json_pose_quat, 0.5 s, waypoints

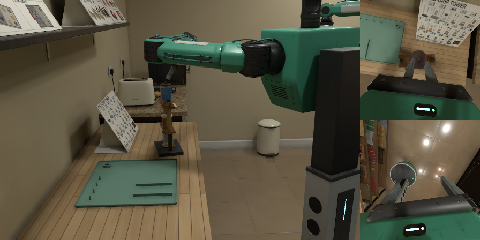R 374 -445 1349, 0 0 -100, 0 -100 0, 110. L 675 322 1253, 23 45 -86, 89 -45 0, 27. Camera -974 1066 1555, 86 -42 -29, -44 -90 -3
{"right": {"position": [0.374, -0.445, 1.349], "rotation": [0.000, -1.000, 0.000, 0.001], "gripper": 0.110}, "left": {"position": [0.675, 0.322, 1.253], "rotation": [0.135, -0.821, -0.508, -0.222], "gripper": 0.027}}

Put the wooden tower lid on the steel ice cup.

{"right": {"position": [0.374, -0.446, 1.349], "rotation": [0.001, -1.000, 0.001, 0.001]}, "left": {"position": [0.693, 0.235, 1.263], "rotation": [0.137, -0.821, -0.508, -0.221], "gripper": 0.100}}
